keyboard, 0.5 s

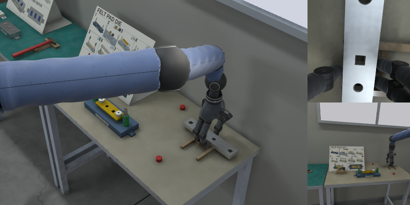R 221 1190 1270, 0 100 0, -75 0 -66, 49, tips 0 -36 176, 15 35 178, -15 35 178. Base. Camera 1221, 0 63 78, 100 0 0

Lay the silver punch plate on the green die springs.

> r1 x22 thumb 0 24 -6 index 0 -18 -4 middle 0 -19 -5
